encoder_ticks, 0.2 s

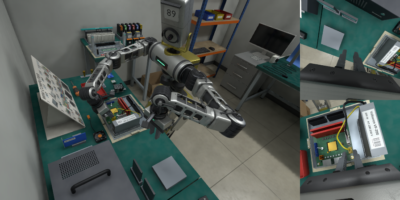R joints 85 -9 -95 39 -67 104 -131, 441 44 86, -50 0 -86, 0 100 0, 20. L joints 93 75 -75 115 99 -107 52, 359 340 207, -3 2 -100, 18 -98 -2, 22. Torso joints 372. Base. Camera 677 675 777, -47 -60 -64, -84 52 13
3016,1943,964,2488,1286,3228,562,20,3105,2904,1191,3362,3171,827,2639,22,372,0,0,2048

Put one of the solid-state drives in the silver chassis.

3045,1938,978,2476,1296,3259,564,20,3081,2874,1187,3314,3133,824,2407,22,372,0,0,2048
